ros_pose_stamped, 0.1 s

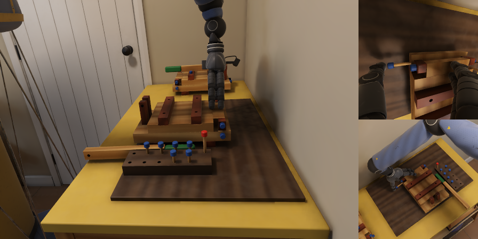R 856 -183 90, -9 -29 -95, -29 -91 31, 152, tips 0 -92 177, 15 90 178, -15 90 178. Base. Camera 605 -980 394, 12 91 -40, 98 -17 -8
pose: {position: {x: 0.8562, y: -0.1828, z: 0.0898}, orientation: {x: 0.976, y: -0.151, z: -0.021, w: 0.153}}
gripper: {position: 0.1523}
thumb: {thumb_x: 0.0000, thumb_y: -0.0919, thumb_z: 0.1771}
index: {index_x: 0.0152, index_y: 0.0903, index_z: 0.1783}
middle: {middle_x: -0.0152, middle_y: 0.0905, middle_z: 0.1780}
base: {forward: 0.0000, left: 0.0000, turn_left: 0.000}

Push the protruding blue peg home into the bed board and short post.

pose: {position: {x: 0.8550, y: -0.1860, z: 0.0852}, orientation: {x: 0.979, y: -0.151, z: -0.019, w: 0.139}}
thumb: {thumb_x: 0.0000, thumb_y: -0.0918, thumb_z: 0.1771}
index: {index_x: 0.0152, index_y: 0.0902, index_z: 0.1784}
middle: {middle_x: -0.0152, middle_y: 0.0907, middle_z: 0.1782}
